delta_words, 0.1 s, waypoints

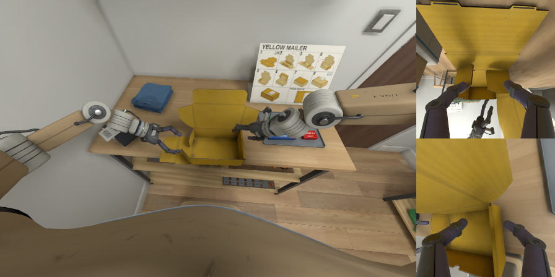R 151 503 342, -36 84 41, 88 45 -15, 67, tips 0 -42 146, 0 42 146. L -134 536 321, 74 67 3, -5 0 100, 67, tips 0 42 146, 0 -42 147. Base. Head 5 57. Camera 601, 0 84 54, 100 0 0

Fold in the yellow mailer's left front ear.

R left 17 up 15 near 8 tipnear 12 cw 14 tipleft 7 open 1t500500500i500501501 L left 1 tipaway 0 open 1t500500500i500500500 B500500500
